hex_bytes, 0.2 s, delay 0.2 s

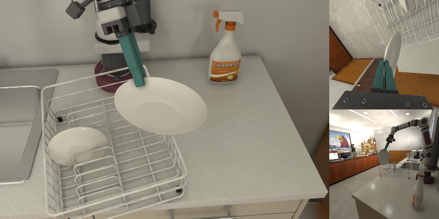R -51 378 475, 26 89 -37, 31 29 91, 3. Camera 1634, -1 69 72, 100 1 0

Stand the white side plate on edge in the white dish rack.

99077A81288985264DFFF
